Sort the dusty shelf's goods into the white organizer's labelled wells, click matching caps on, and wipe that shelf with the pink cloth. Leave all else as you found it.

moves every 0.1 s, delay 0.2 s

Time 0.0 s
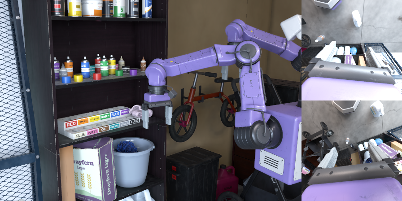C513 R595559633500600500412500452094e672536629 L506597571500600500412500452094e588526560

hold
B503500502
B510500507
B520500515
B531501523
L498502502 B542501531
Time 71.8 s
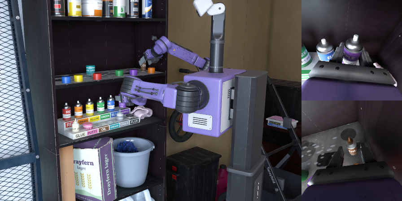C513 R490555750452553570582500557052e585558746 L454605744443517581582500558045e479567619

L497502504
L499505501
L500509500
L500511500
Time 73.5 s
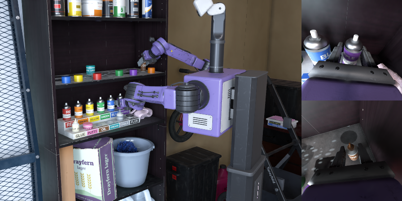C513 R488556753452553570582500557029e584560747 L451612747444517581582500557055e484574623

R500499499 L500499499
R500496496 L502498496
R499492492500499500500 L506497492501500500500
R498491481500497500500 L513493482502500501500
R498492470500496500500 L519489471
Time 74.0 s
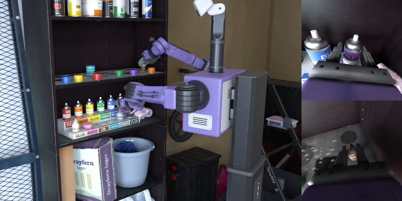C513 R487555752452553570582500557029e584559746 L452612746444517581582500557055e483574622

R498493458500494500500e489494496 L522482460503500502500
R500493451500494500500 L521478451503500502500
R503492446500493500500 L517474445503499502500
R508493445499493500500 L513471441502498502500
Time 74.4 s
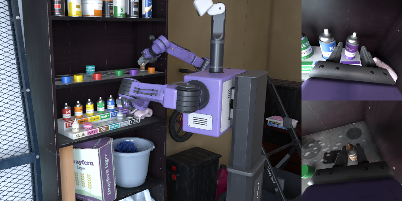C513 R487552740447553567578500562029e580557745 L459607734444513582582500557055e475566613

R512495446499493499500 L509468440
R515499448499493499500 L506466441500498501500
R515507452499493499500 L503465442500498500500
R511517456499493499500 L502464442499498499500e495468446
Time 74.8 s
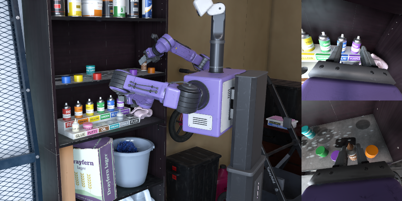C513 R490550721442553562573500568029e577551743 L463596713442511581582500558055e468555597

R504529464500493500500 L502463443499498499500
R498539471501493500500 L501461444
R490548478501493502500 L497458448499499499500
R484554482502493502500e486535500 L491453453499499499500
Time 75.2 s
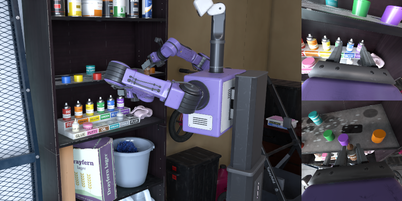C513 R493557708438554557568500574029e575551742 L464585695441512580580500559055e467547582

R474556486502494503500 L484449466
R466555488502495503500 L477448481
R458551488502497503500 L471453500
R453547488502498503500 L467460513499499499500
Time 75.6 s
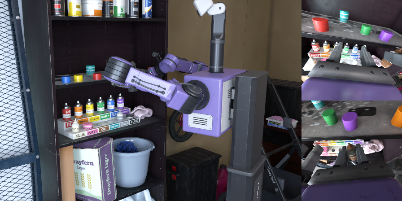C513 R485578701432550553561500579029e568565741 L459567679441513579580500560055e471540557

R450543487502499503500 L465469524
R448541487502499503500 L464476529499498500500
R447539486 L464481533
R446538486501500502500 L463483534500498500500
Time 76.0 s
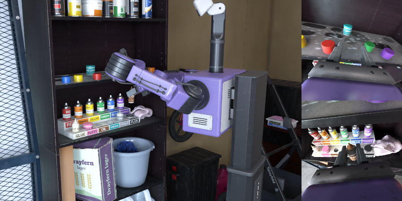C513 R468594697429547553560500580029e557575734 L447554686440515578579500561055e472536560

R445535487500500500500e470527464 L463485534500498500500
R444533488499500499500e472526461 L464486534501497500500
R445528490498500498500 L467488532
R449522493497500497500 L470488530501498501500
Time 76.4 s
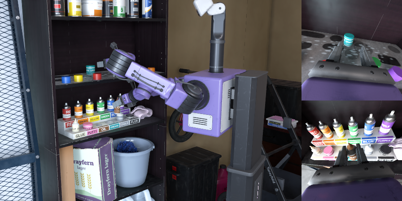C513 R448607692430546554560499580029e547584722 L434549698438515577578500563055e471535572

R457516496497500496500 L476491524500498501500
R465511497497500496500 L481493519
R477506499 L488496512500499500500
R487502499498500499500 L493498507
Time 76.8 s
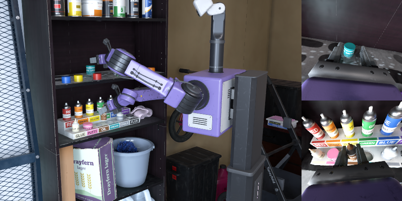C513 R433614690432551553561499579029e540587711 L426545707436514576576500565055e472535581

R495500501
hold
hold
L500500500
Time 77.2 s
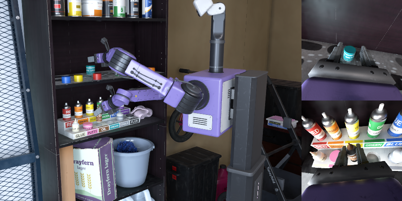C513 R429615690432553552561500579029e537588705 L423544709436514575576500565055e472535585

hold
hold
R500499500
hold
R500499500
R500499500
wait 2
R500504500 L495505506500500500515
R500509500 L489512512
